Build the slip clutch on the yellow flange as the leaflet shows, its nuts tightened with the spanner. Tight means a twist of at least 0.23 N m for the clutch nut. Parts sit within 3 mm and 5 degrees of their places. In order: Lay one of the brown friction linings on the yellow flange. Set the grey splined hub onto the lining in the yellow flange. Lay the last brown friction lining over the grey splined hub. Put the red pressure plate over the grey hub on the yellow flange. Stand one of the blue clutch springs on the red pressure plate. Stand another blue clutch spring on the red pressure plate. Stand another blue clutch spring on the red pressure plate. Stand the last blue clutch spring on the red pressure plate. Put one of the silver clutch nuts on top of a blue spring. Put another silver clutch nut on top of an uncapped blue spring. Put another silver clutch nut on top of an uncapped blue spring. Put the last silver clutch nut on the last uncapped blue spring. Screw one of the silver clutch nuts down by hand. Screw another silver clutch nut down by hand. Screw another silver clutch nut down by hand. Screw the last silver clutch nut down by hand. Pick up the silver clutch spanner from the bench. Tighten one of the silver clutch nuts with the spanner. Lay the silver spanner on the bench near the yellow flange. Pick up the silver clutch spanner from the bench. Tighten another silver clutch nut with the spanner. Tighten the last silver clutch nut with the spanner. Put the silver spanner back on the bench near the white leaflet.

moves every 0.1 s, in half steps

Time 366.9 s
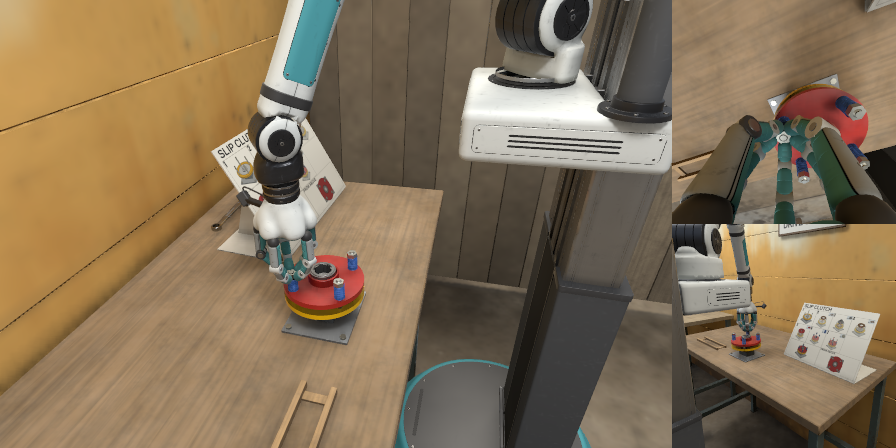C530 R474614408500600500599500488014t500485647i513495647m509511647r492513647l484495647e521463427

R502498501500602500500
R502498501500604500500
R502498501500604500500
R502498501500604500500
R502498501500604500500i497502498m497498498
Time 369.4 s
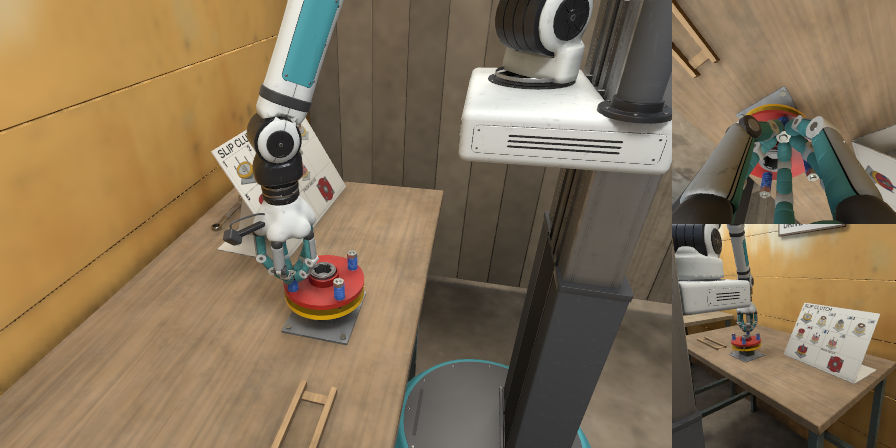C530 R474615408500600500528500596014t500485647i514496646m508512646r492513646l484494647e521464427

R504498502500604500500
R504498502502600501500
R504498502502564501500m499497498r501495498l505502497
R504498502500524500500
hold
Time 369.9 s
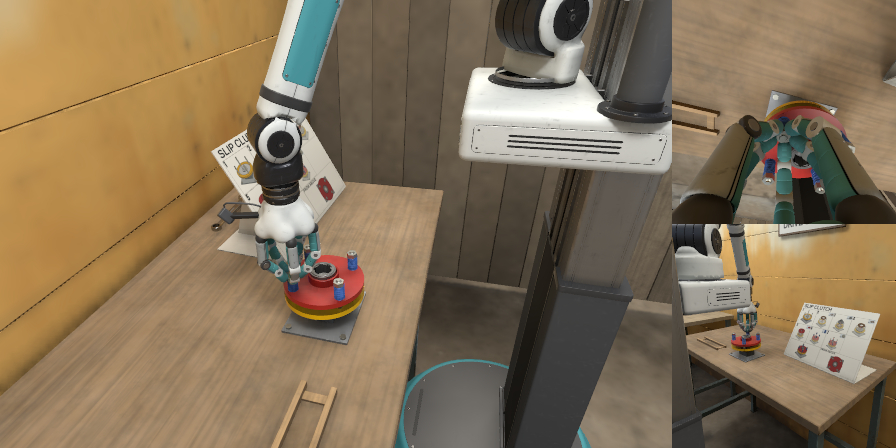C530 R474615408500600500582500557014t500485647i514496646m509511646r491513646l484495647e521464427

hold
Rt500502499i498500500m499499500r501497499l503501499
Rt500501500i499500500m499500500r500499500l501500500
Rt500499500i501500500m500501500r500501500l499500500
Rm501501500r499501500
R502498501t500499500i502500500l499500500
Rt500499500i502500500m501501500r499501500l499500500
Rt500496500i503499500m502503500r498503500l497499500
hold
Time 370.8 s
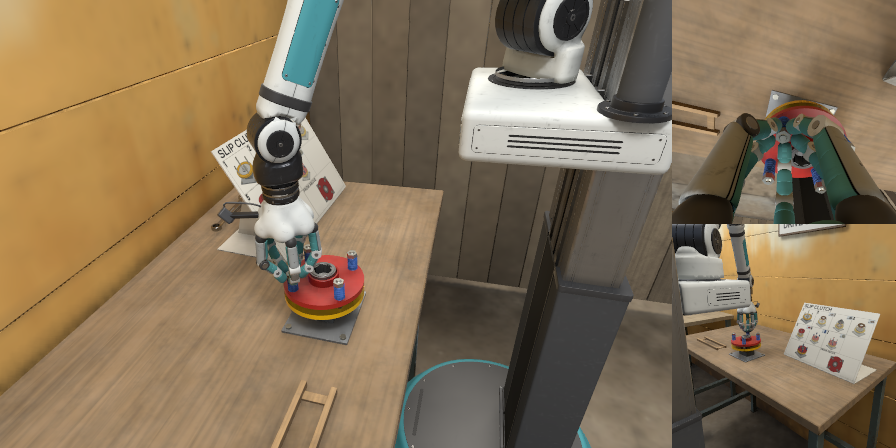C530 R474615408501600500582499557020t500481647i517495647m510514646r490515647l481494647e521464427

Ri502499500r498502500
Rt500500499l500500499
R504498502499480502500i501499500r499500500
R504498502499440502500m500501500l501500500
R502498501500408500500
